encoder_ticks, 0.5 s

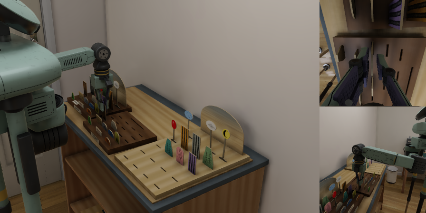R joints -85 99 82 99 80 96 88, 644 293 100, 0 0 -100, 98 -22 0, 14. Torso joints 617. Base. Camera -196 -957 784, 62 66 -42, 73 -68 1
1078,3179,2981,3173,2953,3145,3045,14,617,0,0,2048

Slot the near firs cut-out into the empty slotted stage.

1098,3222,2935,3187,2900,3177,2995,14,617,0,0,2048
